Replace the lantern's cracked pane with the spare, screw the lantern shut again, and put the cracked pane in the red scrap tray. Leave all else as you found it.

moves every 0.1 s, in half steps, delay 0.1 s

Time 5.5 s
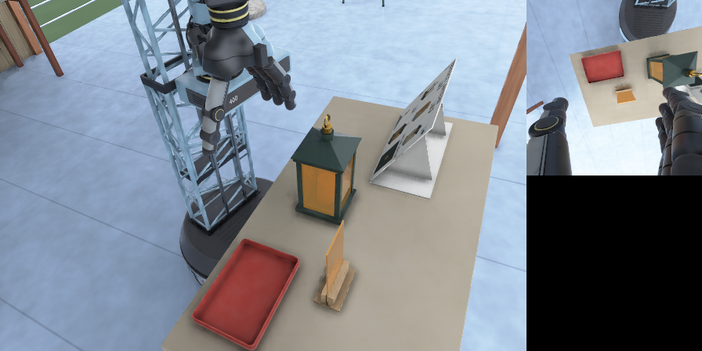C543 R481601397500600499568500574152t500408676i530590678m500590678r470590678e459504507

hold
R505502507500506500500t500503500i500497500m500497500r500497500
R514508520502514500500t500507500i500493500m500493500r500493500
R528514537502524502500t500510500i500490500m500490500r500490500
R540518553500536502500t500510499i500490499m500490499r500490499
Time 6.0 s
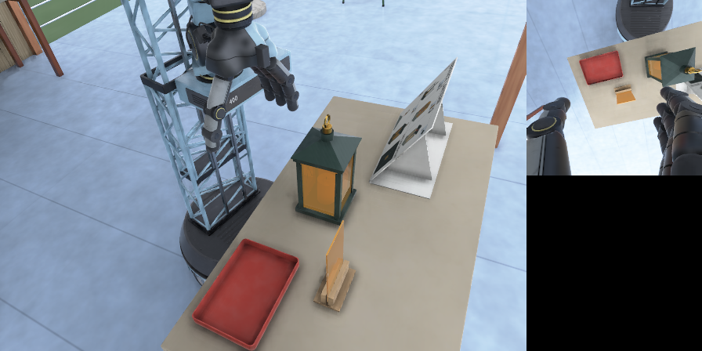C543 R483602400500600500573500569148t500413677i530584679m500584679r470584679e459504508

R549522566500546500500t500509499i500490499m500490499r500490499
R554526576500554500500t500507500i500490500m500490500r500490500
R558530579500556500500t500507500i500490500m500490500r500490500
R559530581500556500500t500507500i500489500m500489500r500489500
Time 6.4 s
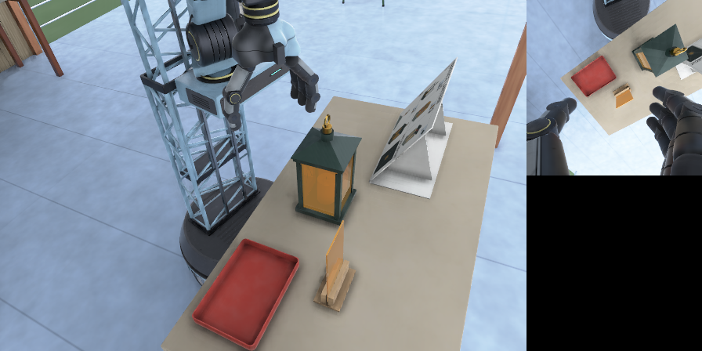C543 R494607414499600500592501538125t500423676i530571678m500571678r470571678e458502517

R559530581500558500500t500507500i500489500m500489500r500489500
R560532579500558500500t500508499i500489500m500489500r500489500
R558536579500558498500t500508499i500489500m500489500r500489500
R556540577502558498500t500509500i500489500m500489500r500489500
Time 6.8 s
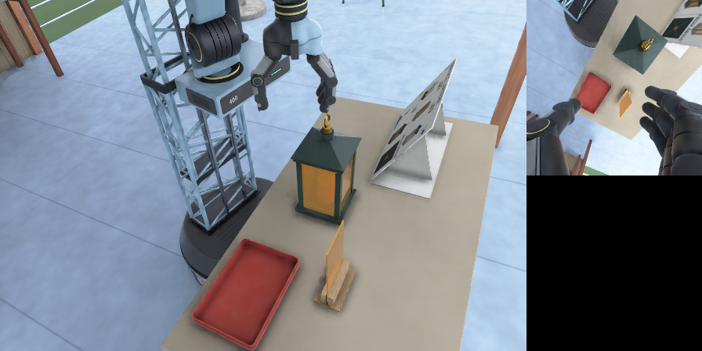C543 R506614432499600499600501496103t500432676i530558678m500558678r470558678e456501525

R554546574502558498500t500509500i500488500m500488500r500488500
R554552572500558500500t500510500i500488500m500488500r500488500
R551552568500556500500t500511500i500488500m500488500r500488500
R543550561500550498500t500510500i500488500m500488500r500488500
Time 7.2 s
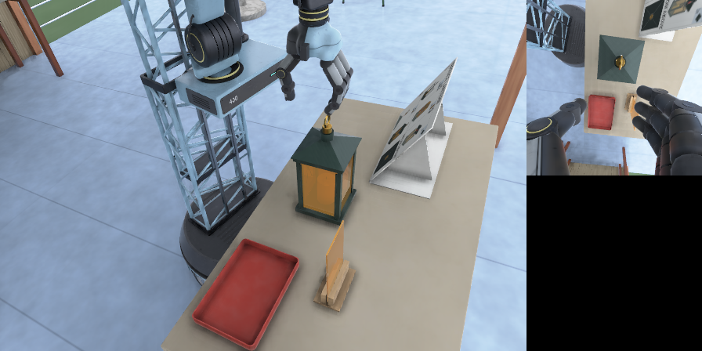C543 R518625448499600500589501454079t500442676i530544678m500544678r470544678e457500529

R537546550500542498500t500510500i500489500m500489500r500489500
R530538540500536498500t500510500i500495500m500495500r500495500
R521528528500526498500t500511500i500496500m500496500r500496500
R512520519500516500500t500512500
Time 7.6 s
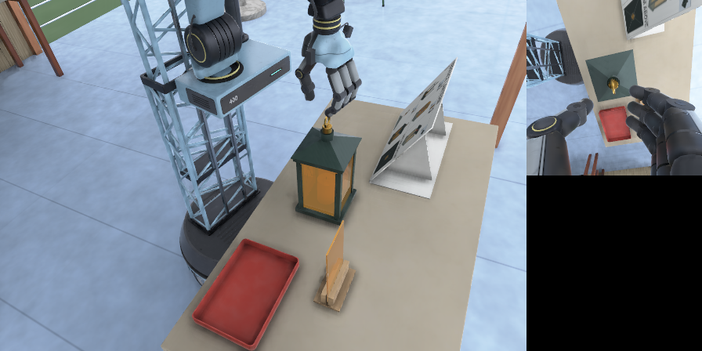C543 R525634458500600500571500429057t500453676i530533678m500533678r470533678e459500528

R507512511500510500500t500507500i500499500m500499500r500499500
Rt500505499i500496500m500496500r500496500
Rt500501500i500499500m500499500r500499500
Rt500504500i500501500m500501500r500501500
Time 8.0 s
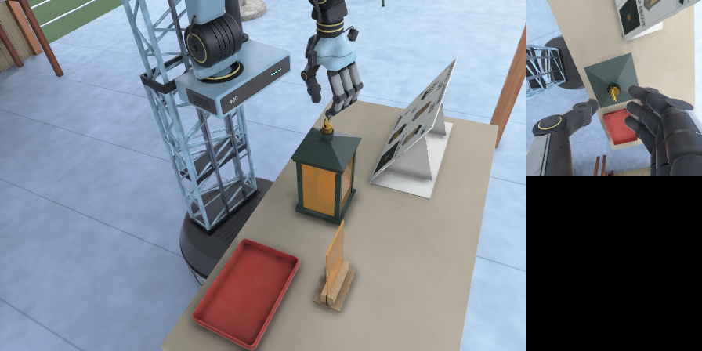C543 R527636460499600500566500425045t500462676i530530678m500530678r470530678e460501528

Rt500506499i500499499m500499499r500499499
Rt500501500i500501500m500501500r500501500
Rt500501500
Rt500501501
Rt500501500
Rt500501500
R500510500t500503500i500498500m500498500r500498500
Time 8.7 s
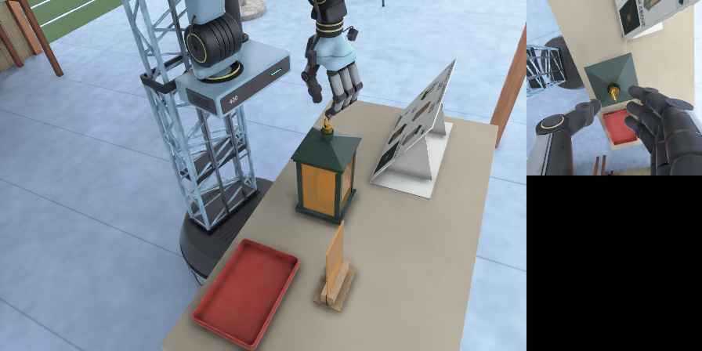C543 R527636460500600500566500425042t500466676i530531678m500531678r470531678e460501528

R500526502i500499500m500499500r500499500
R500544502t500508498i500496499m500496499r500496499
R500560502t500502500i500499500m500499500r500499500
R500562500t500505499i500497500m500497500r500497500
